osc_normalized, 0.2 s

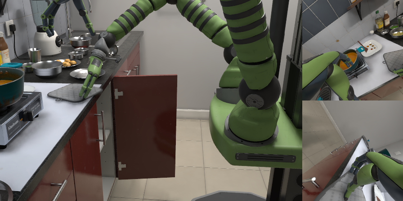R 705 -74 884, 46 11 -88, -13 99 6, 57, tips 14 5 146, 24 76 144, 6 77 144. L 648 173 1181, 0 0 -100, -100 0 0, 118, tips 15 27 141, 23 -110 144, 6 -110 144. Camera 283 1194 1363, 10 -92 -37, -99 -11 -1

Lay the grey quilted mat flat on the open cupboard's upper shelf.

[-0.060, 0.005, -0.008, 0.000, 0.000, 0.000, 0.05, 0.000, 0.000, 0.000, 0.000, 0.000, 0.000, 0.000, 0.000, 0.000, 0.000, 0.000, 0.000, 0.000, 0.000, 0.000, -1.00, 0.000, 0.000, 0.000, 0.000, 0.000, 0.000, 0.000, 0.000, 0.000]
